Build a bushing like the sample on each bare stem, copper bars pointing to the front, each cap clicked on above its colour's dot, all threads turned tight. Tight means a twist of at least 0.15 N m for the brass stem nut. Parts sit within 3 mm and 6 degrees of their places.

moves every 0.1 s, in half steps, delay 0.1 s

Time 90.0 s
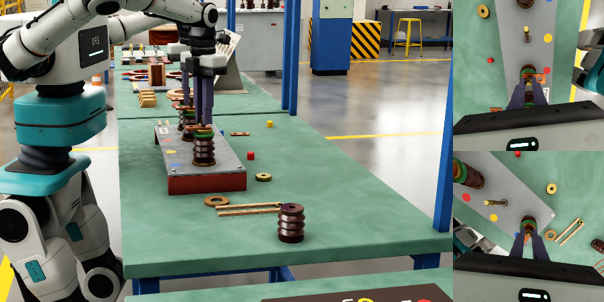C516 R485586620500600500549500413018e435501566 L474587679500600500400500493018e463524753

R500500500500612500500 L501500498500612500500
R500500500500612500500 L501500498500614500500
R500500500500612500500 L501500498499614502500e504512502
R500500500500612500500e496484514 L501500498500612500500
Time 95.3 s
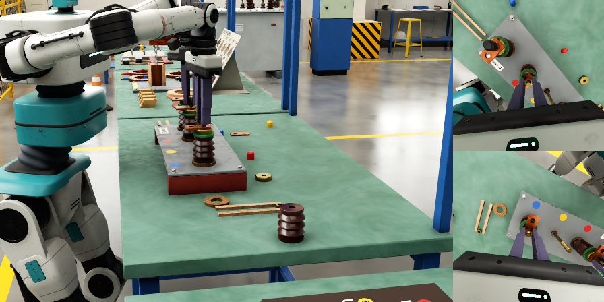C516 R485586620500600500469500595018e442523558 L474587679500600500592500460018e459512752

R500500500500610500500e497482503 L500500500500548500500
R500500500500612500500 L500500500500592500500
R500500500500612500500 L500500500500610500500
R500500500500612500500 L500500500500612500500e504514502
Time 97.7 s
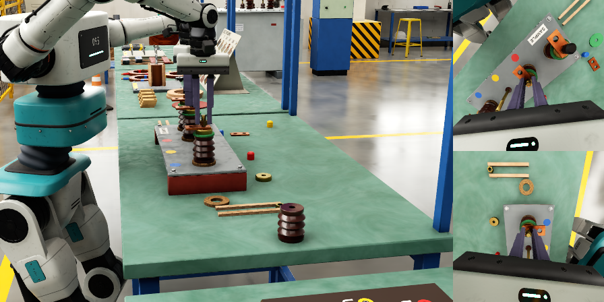C516 R485587620500600500400500504018e433496570 L474587679500600500560500580018e465531752

L500500500500564500500
L500500500500522500500
hold
hold
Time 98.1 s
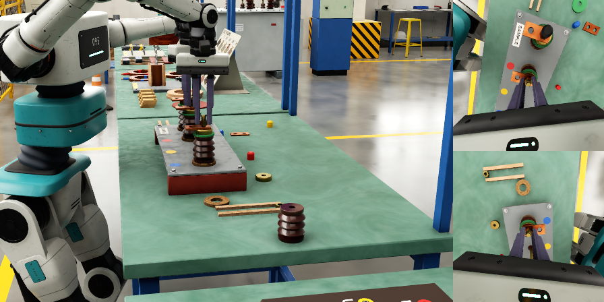C516 R485587620500600500400500506018e433496570 L474587679500600500581500559018e465532752

R500500500500500500510 L500500500500500500510
hold
hold
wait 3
L500500500500492500500
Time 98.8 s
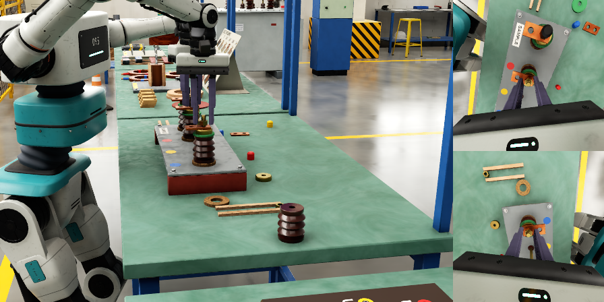C516 R485587620500600500400500506028e433496570 L474587679500600500581500559028e466532752

L500500500500450500500
R500500500500492500500 L500500500500408500500e497486503
R500500500500450500500 L500500500500392500500
R500500500500408500500 L500500500500388500500
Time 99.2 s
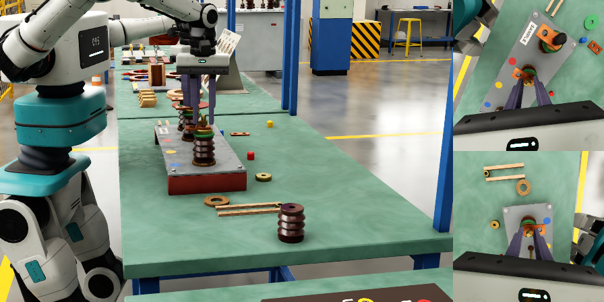C516 R485587620500600500400500497028e434497569 L474587679500600500544500590028e465530752

R503500499500392500500 L500500500500386500500
R501500498500388500500e509522484 L500500500500388500500e495484502
R500500500500388500500 L500500500500388500500
R499500502500388500500 L500498500498386499500
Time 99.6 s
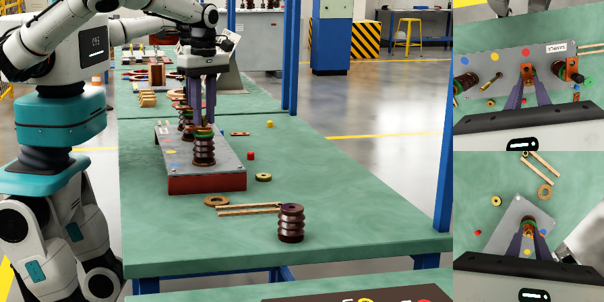C516 R485587620500600500435500424028e436503565 L474587679500600501460500592028e464527752

R500500500500386500500 L500500500498388499500e495486502
R500500500500386500500 L500500500500388500500
R500500500500388500500 L498500499500388500500
R500500500500388500500e506518492 L500500500500388500500e495484502
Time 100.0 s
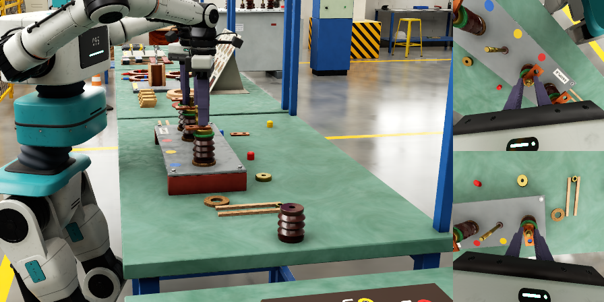C516 R485587620500600500516500401028e438509562 L474587679500600500404500528028e464524753

R500500500500388500500 L500500500498388499500
R499500502500388500500 L501498498498386499500
R500502500500388500500 L500500500499386502500
R501502498502388501500e503516493 L500500500500388500500e494480499
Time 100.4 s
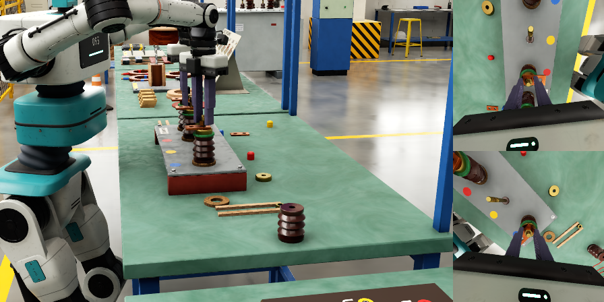C516 R485587620500600500586500449028e439514560 L474587678500600500417500444028e463522753

R500500500500388500500 L500500500500388500500
R499498502500388500500 L500500500500388500500
R500500500500386500500 L500500500500388500500
R501502498500386500500 L500500500500388500500e493478497
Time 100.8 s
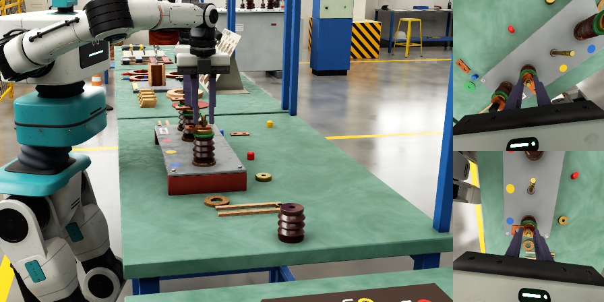C516 R485587620500600500594500533028e440518559 L474587679500600500489500401028e462518753

R500500500500388500500 L500500500500388500500
R500500500500388500500e503510499 L500498500500388500500
R500500500500388500500 L500500500500386500500
R500500500500388500500 L500500500500394500500
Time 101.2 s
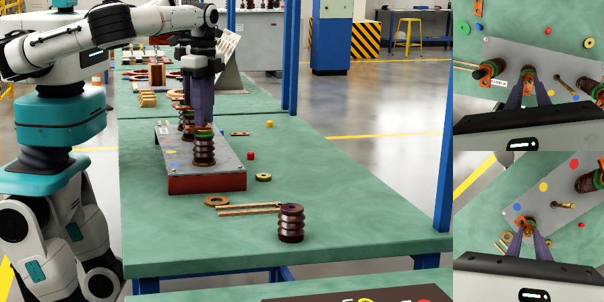C516 R485587620500600500535500594028e441521558 L474587678500600500569500428028e460513752

R500500500500388500500 L500500500500436500500
R500500500498396499472 L500500500500480500472
R500500500498436499500
R500500500500478500500
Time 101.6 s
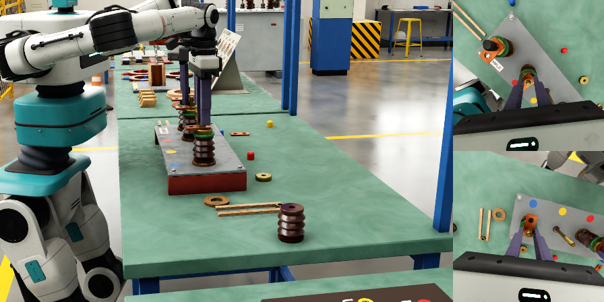C516 R485587620500600500464500593028e442524558 L474587678500600500592500460028e459512752

hold
hold
hold
R500502500500508500500e499492502
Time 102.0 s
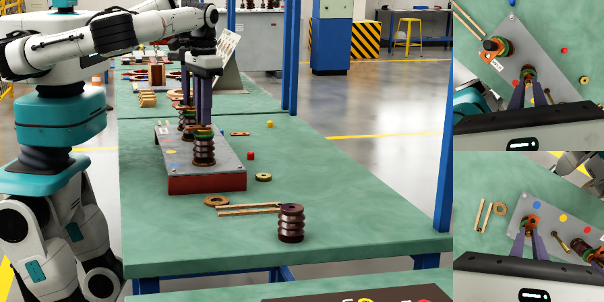C516 R485587620500600500455500589018e442524558 L474587679500600500592500460018e459512752

R500502500500548500500e497488501
R500502500500592500500 L500500500500508500500
R500502500500610500500 L500500500500548500500e500502500
R500502500500612500500 L500500500500590500500
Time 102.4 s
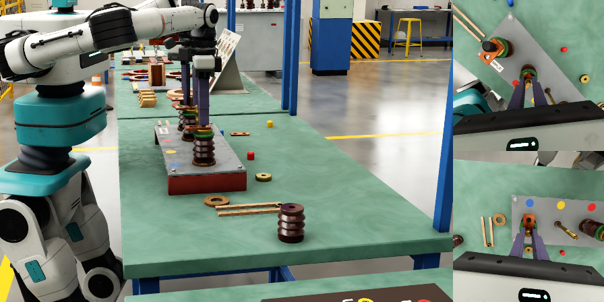C516 R485587620500600500512500599018e441522558 L474587679500600500584500445018e460513752

R500502500500612500500e497484503 L500500500500608500500
R500502500500612500500 L500500500500612500500
R500502500500612500500 L500500500500614500500
R500502500500612500500e496482505 L500500500500614500500
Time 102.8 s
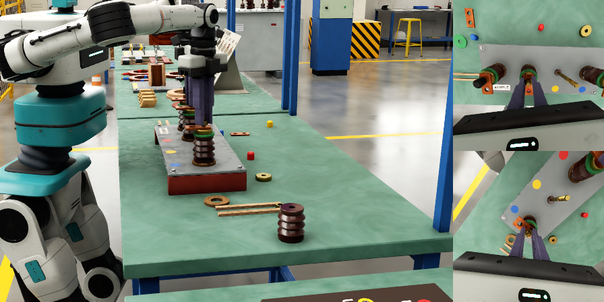C516 R485587620500600500583500555018e440519559 L474587679500600500514500401018e461517753

R500502500500614500500 L500500500500612500500
R500502500500614500500 L500500500500612500500e504512500
R500502500500612500500 L500500500500612500500
R500502500500612500500 L500500500500612500500
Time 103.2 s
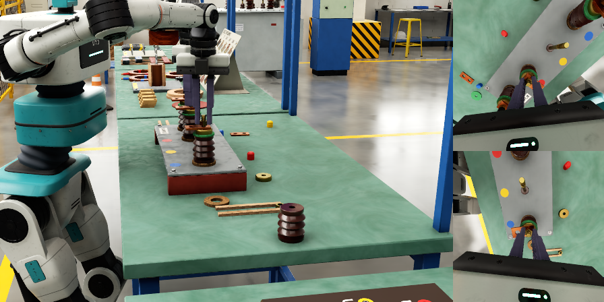C516 R485587620500600500596500472018e439514560 L474587679500600500433500426018e462521753

R502502501500612500500e494478508 L500500500500614500500
R502502501500612500500 L500500500500614500500e503510499
R502502501500614500500 L501500498500612500500
R502500501500614500500 L501500498500612500500
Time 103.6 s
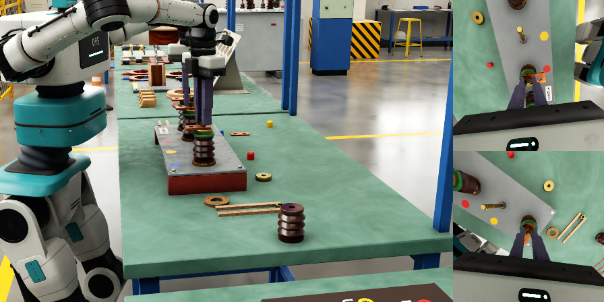C516 R485587620500600500540500408018e438510562 L474587679500600500400500504018e463524753

R502500501500612500500 L500500500500612500500
R502500501500612500500e492472514 L500500500500612500500e502510501
R502500501500612500500 L500500500500614500500
R502500501500612500500 L500500500500614500500
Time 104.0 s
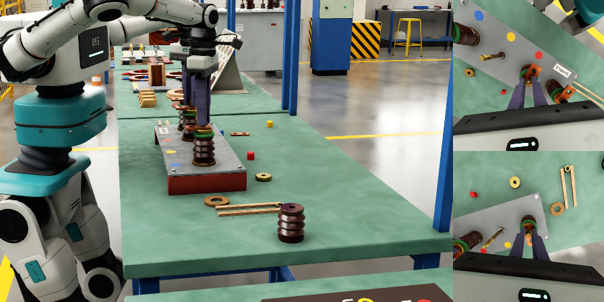C516 R485587620500600500455500411018e436504564 L474587679500600500439500579018e464527753

R502500501500612500500 L500500500500612500500
R500500500498612499500 L500500500500612500500e503508499
R500500500498614499500 L500500500500612500500
R500500500500606500500 L500500500500612500500
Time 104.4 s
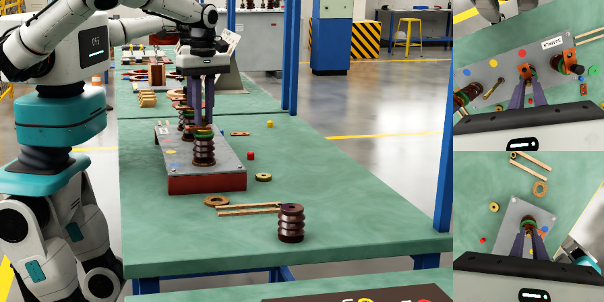C516 R485587620500600500403500477018e434499568 L474587679500600500521500598018e465530752

R500500500500564500500 L500500500500614500500
L500500500500606500500e501504498
R500500500500502500500 L500500500500564500500
L500500500500520500500
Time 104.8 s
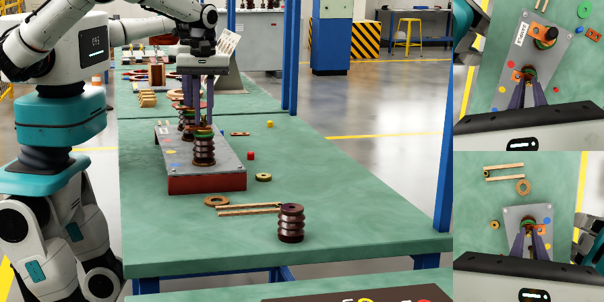C516 R485587620500600500400500505018e434497569 L474587679500600500580500560018e465532752

hold
L500500500500500500500
R500500500500500500510 L500500500500500500510
hold
hold
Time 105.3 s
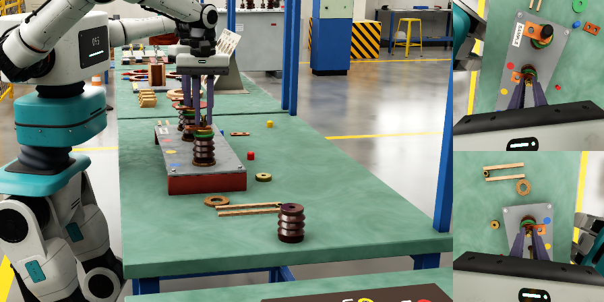C516 R485587620500600500400500505028e434497569 L474587679500600500580500559018e465532752

hold
hold
hold
L500500500500492500500
L500500500500452500500
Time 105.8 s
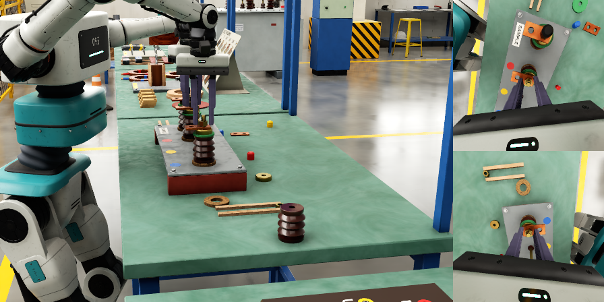C516 R485587620500600500400500505028e434497569 L474587679500600500580500560028e465532752

R500500500500492500500 L500500500500410500500
R500500500500452500500e504508495 L500500500500390500500
R500500500500410500500 L500500500500388500500
R501500498500392500500 L500500500500388500500
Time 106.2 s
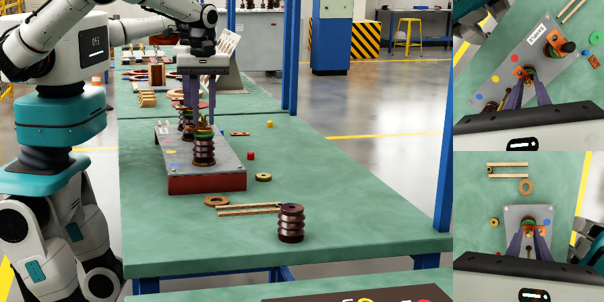C516 R485587620500600500401500489028e434498568 L474587679500600500534500594028e465530752

R501502498500388500500 L500500500500386500500e497486503
R500502500500386500500 L500500500500386500500
R499500502500386500500 L500498500498388499500e495484502
R500500500500388500500 L500500500498388499500
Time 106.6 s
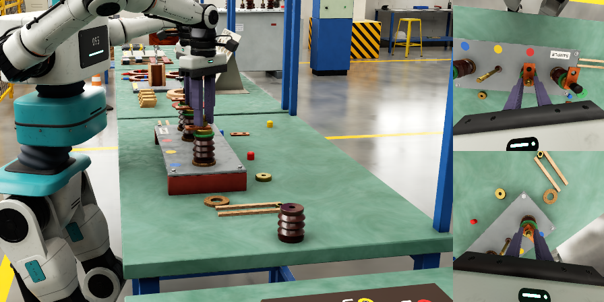C516 R485587620500600500453500412028e437506564 L474587678500600500441500581028e464527753

R501500498500388500500e506520492 L500500500500388500500
R500500500500388500500 L500500500499388502500
R499500502500388500500 L500500500500388500500e495482502
R500500500500388500500 L500500500500388500500
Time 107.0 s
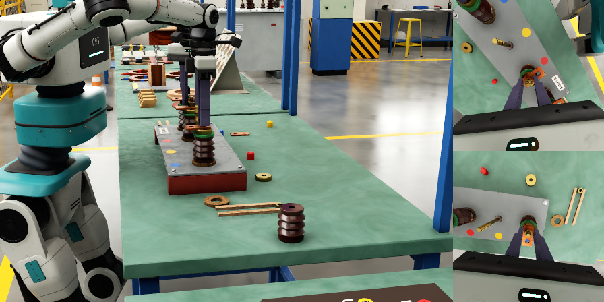C516 R485587620500600500537500407028e438510562 L474587679500600500400500507028e463524753

R500500500500388500500 L500500500500388500500
R500500500500388500500e503518493 L500500500500386500500e495484502
R500502500500386500500 L500500500500386500500
R500502500500386500500 L500500500500388500500
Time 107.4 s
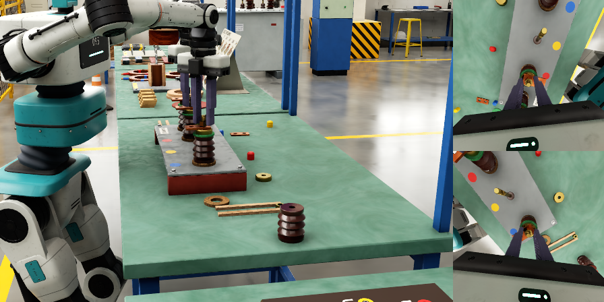C516 R485587620500600500595500469028e440515560 L474587679500600500431500428028e462520753

R500500500500388500500e504516495 L501498498500388500500e494480499
R500500500500388500500 L500500500500388500500
R500500500500388500500 L500500500501388498500
R500500500499388502500e503514497 L500500500500388500500
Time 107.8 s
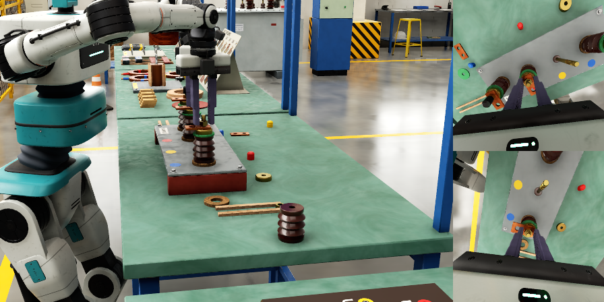C516 R485587620501600500585499553028e441519559 L474587679500600500511500401028e461517752

R500500500500388500500 L500500500500388500500
R500500500500388500500 L500500500500386500500
R500500500500388500500 L500500500500394500500e491478496
R500500500500386500500e503512499 L500500500500436500500
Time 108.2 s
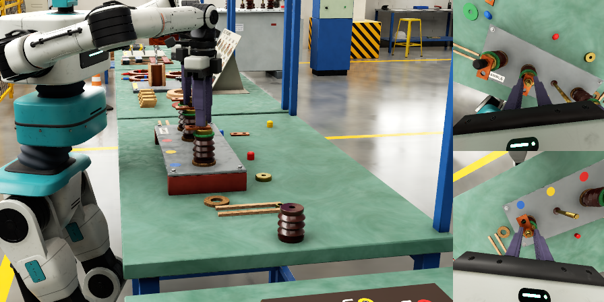C516 R485587620500600500515500599028e441523558 L474587678500600500583500444028e460513752

R500500500500394500472 L500498500500480500472
R500500500500436500500
L500500500
R500500500498498499500
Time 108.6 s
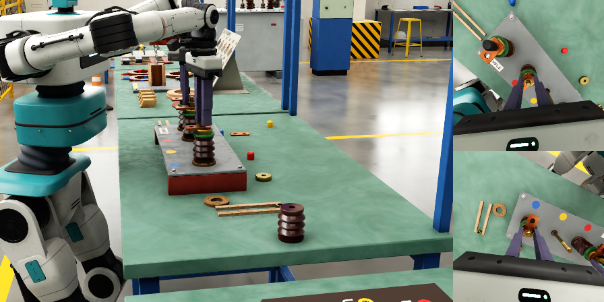C516 R485587620500600501455499589018e442524558 L474587679500600500592500460027e459512752

hold
R500500500500500500500
R500500500500508500500
R500500500500548500500
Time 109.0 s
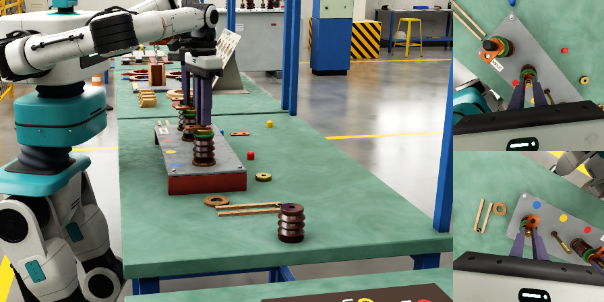C516 R485587620500600500455500589018e442524558 L474587679500600500592500460018e459512752

R500500500500592500500e497482503 L500500500500508500500
R500500500500610500500 L500500500500546500500
R500500500500612500500 L500500500500586500500
R500500500500612500500 L500500500500604500500
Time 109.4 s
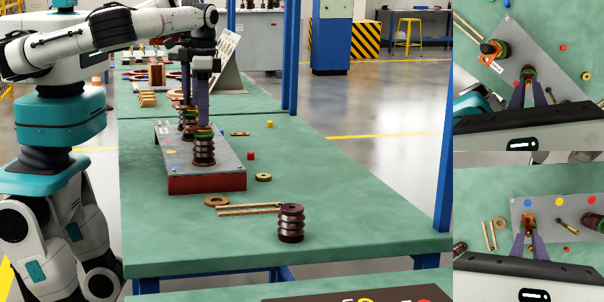C516 R485587620500600500522500597018e441521558 L474587679500600500579500438018e460514752

R500500500500612500500 L500500500500608500500
R500500500500612500500e496480505 L500500500500606500500e504514500
R500500500500612500500 L500500500500606500500
R500500500500614500500 L500500500500608500500
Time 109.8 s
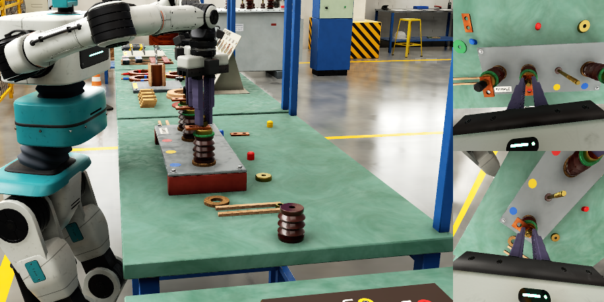C516 R485587620500600500589500546018e440518559 L474587679500600500508500400018e461518753

R500500500500614500500 L500500500500608500500
R500500500500612500500e495478507 L500500500500608500500e504510502
R500500500500612500500 L500500500500608500500
R500500500500612500500 L500500500500606500500
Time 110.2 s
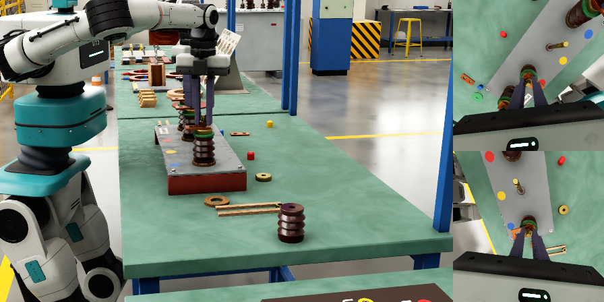C516 R485587620500600500592500461018e439514560 L474587679500600500431500427018e463521753

R502500501500612500500 L500500500500606500500
R502500501500612500500e494476508 L500500500500608500500e502510501
R502500501500614500500 L500500500500608500500
R502500501500614500500 L500500500500608500500
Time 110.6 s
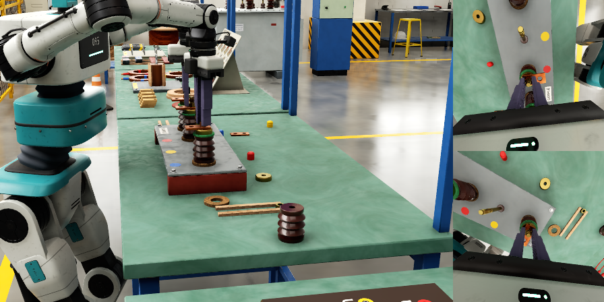C516 R485587620500600500530500405018e438509562 L474587679500600500400500501018e464524753

R502500501500612500500 L500500500500608500500
R502500501500612500500e492472514 L500500500500606500500
R502500501500612500500 L500500500500606500500
R500500500500612500500 L500500500500608500500e501504498
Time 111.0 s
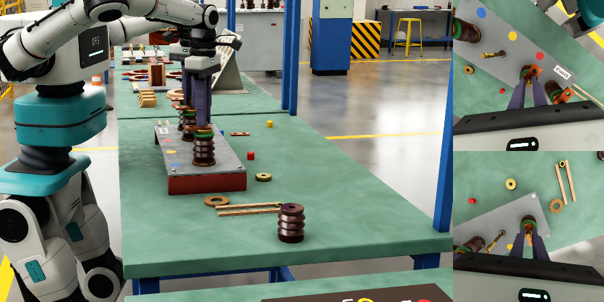C516 R485587620500600500446500416018e436504565 L474587679500600500433500574018e464528753

R500500500500614500500 L500500500500608500500
R500500500500614500500 L500500500500608500500
R500500500500604500500 L500500500500604500500
R500500500500564500500 L500500500500580500500
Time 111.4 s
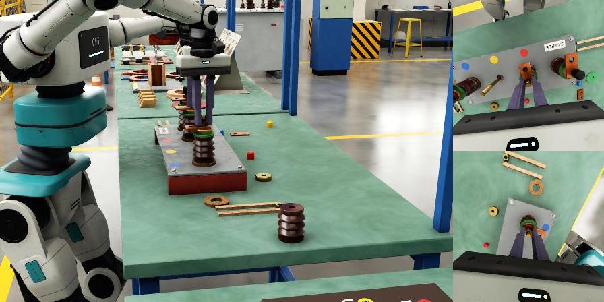C516 R485587620500600501403500477018e435500567 L474588679500600500500500600018e465529753

L500500500500554500500
L500500500500542500500
R500500500499500502500 L500500500500538500500
L500500500500524500500
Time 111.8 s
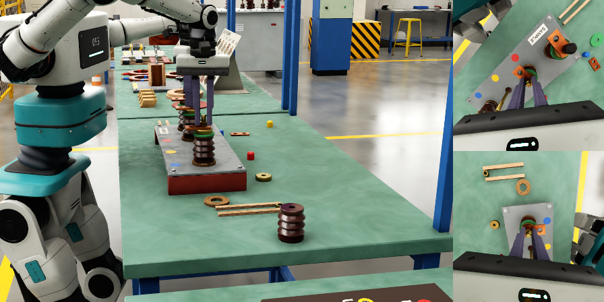C516 R485587620500600500400500505018e434498568 L474588679500600500545500589018e465532753

R500500500500500500500 L500500500500510500500
hold
hold
R500500500500500500510
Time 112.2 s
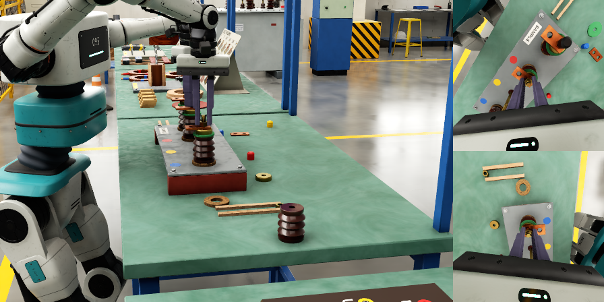C516 R485587620500600500400500505018e434498569 L474588679500600500554500584019e465532752

hold
hold
hold
R500500500500474500500
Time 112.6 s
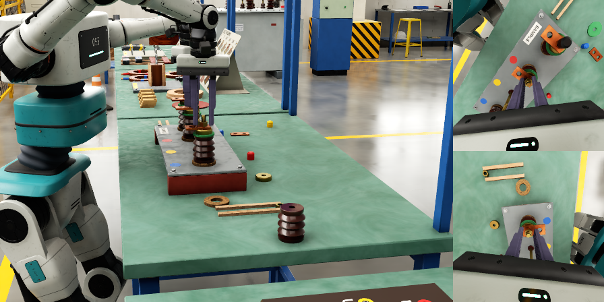C516 R485587620500600500400500505028e434498569 L474588679500600500554500584019e465532752

R500500500500428500500e506512492
R501500498500398500500
R500500500500388500500
R500500500500386500500
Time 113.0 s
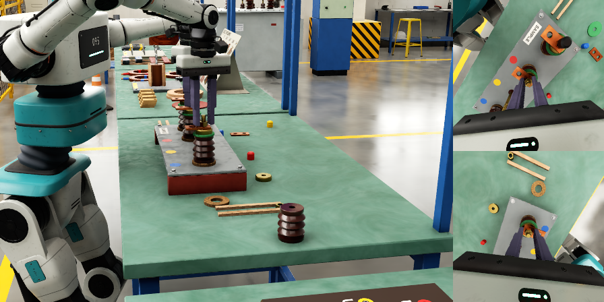C516 R485587620500600500420500440028e436502566 L474588679500600500554500584019e465532752

R502500501501388498500
R500500500501388498500
R500500500500388500500e506518492
R500500500500388500500
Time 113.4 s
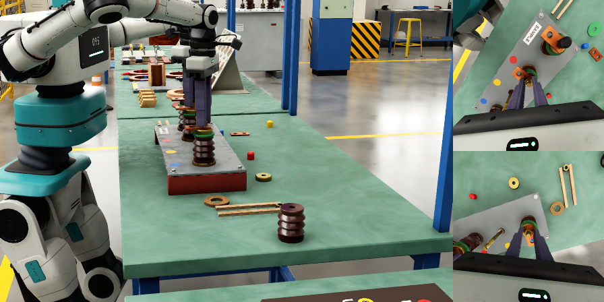C516 R485587620500600500494500400028e437508562 L474588679500600500554500584019e465532752

R500500500500386500500
R500502500500386500500
R500500500500388500500
R500500500500388500500e504516495
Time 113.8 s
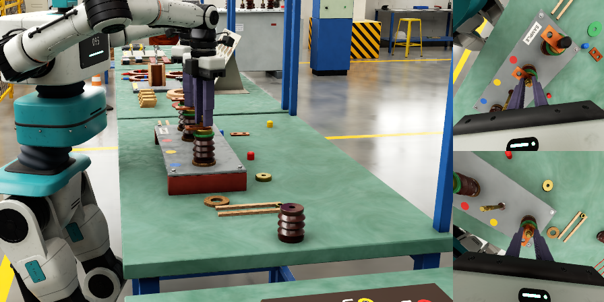C516 R485587620500600500573500432028e439513560 L474588679500600500554500584019e465532752

R500500500500388500500
R500500500500388500500
R500500500500388500500
R500500500500388500500e505514498
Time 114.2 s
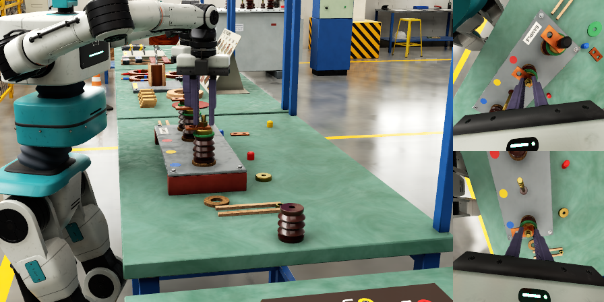C516 R485587620500600500599500512028e440517559 L474588679500600500554500584019e465532752

R500500500500388500500
R500500500500388500500
R500502500500388500500
R500500500500386500500e503510499
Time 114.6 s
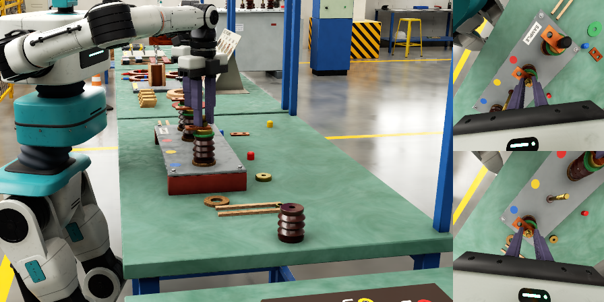C516 R485587620500600500555500583028e441521558 L474588679500600500554500584019e465532752

R500500500500386500500
R500500500500388500500
R500502500500388500500
R500500500498414499472 L500500500500500500510
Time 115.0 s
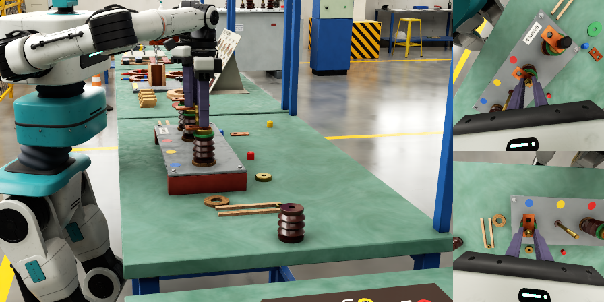C516 R485587620500600501471499596028e442524558 L474588679500600500554500584019e465532752

R500500500498460499500 L500500500500500500509
R500500500500490500500
R500500500
hold
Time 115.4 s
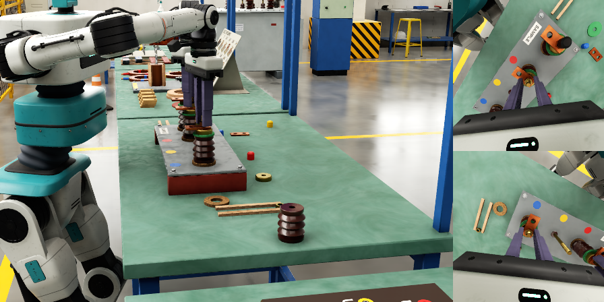C516 R485587620500600500454500589018e442525558 L474588679500600500554500584028e465532752

hold
R500500500500526500500e497490501 L500492500
R500500500500570500500 L500480500e498486499
R500500500500598500500 L508468497500496500500e500476491
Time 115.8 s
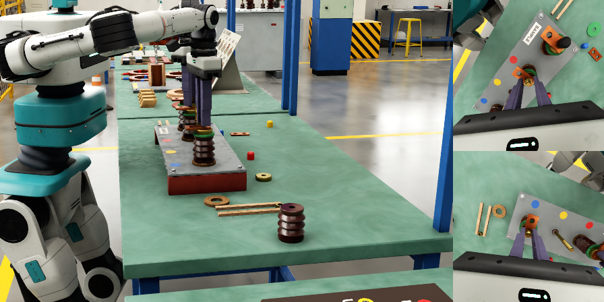C516 R485587620500600500478500598018e441523558 L474585678500600500554500584028e465530752

R500500500500606500500 L518462493500490500500
R500500500500606500500 L534476491500480500500
R500500500500606500500 L555506489500466500500
R500500500500608500500e497482503 L566532487500454500509
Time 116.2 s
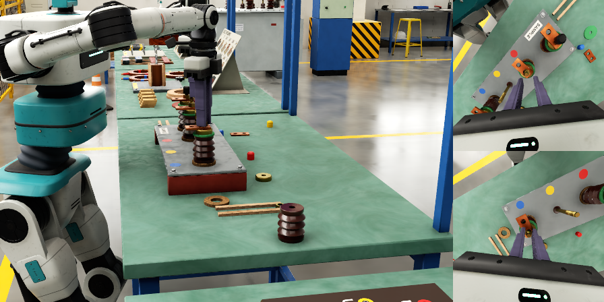C516 R485587620500600500548500588018e441521558 L480580677500600500544500590028e466527750

R500500500500608500500 L570544489500448500500
R499500502500608500500 L568550494501444498500
R499500502500608500500 L567552496501442498500
R499500502500608500500e495480507 L566552498499442497500
